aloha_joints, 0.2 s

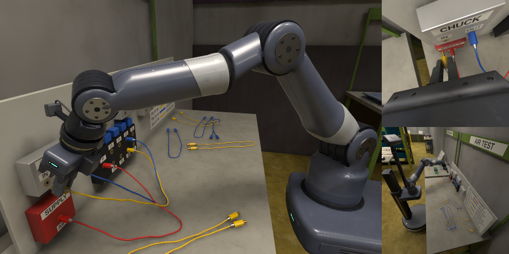R joints -32 54 43 -18 58 37, 685 322 175, 50 0 -87, 1 -100 1, 13. Torso joints 505. Base. Camera 343 639 458, 21 -91 -37, -97 -22 0
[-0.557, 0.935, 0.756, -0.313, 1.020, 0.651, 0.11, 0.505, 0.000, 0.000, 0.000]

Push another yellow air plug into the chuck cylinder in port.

[-0.536, 0.940, 0.744, -0.301, 1.020, 0.625, 0.00, 0.505, 0.000, 0.000, 0.000]
